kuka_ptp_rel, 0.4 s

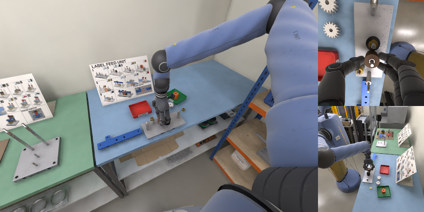R joints 111 41 -120 126 -68 3 -16, 609 -199 84, 0 1 -100, -99 -13 0, 33, tips 0 -28 177, 15 28 178, -15 28 178. Torso joints 703. Base. Camera 135 -32 673, 68 -22 -70, -32 -95 0

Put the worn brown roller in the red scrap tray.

PTP_REL {A1 3.63, A2 0.76, A3 2.31, A4 0.83, A5 -2.52, A6 4.56, A7 0.49}
GRIP(18.4)
